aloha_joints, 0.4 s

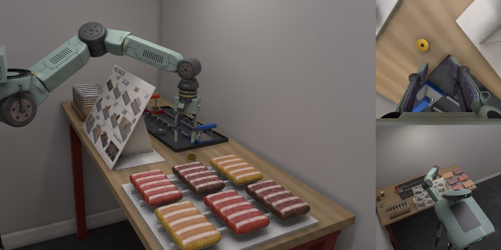R joints -30 124 110 86 53 76 87, 774 -111 56, -1 0 -100, -74 68 0, 44. Torso joints 613. Base. Camera 272 -1135 505, 42 84 -34, 90 -43 5
[-0.518, 2.156, 1.920, 1.504, 0.931, 1.325, 1.518, 0.36, 0.613, 0.000, 0.000, 0.000]

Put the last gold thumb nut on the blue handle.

[-0.376, 2.135, 1.991, 1.469, 0.934, 1.281, 1.189, 0.36, 0.613, 0.000, 0.000, 0.000]
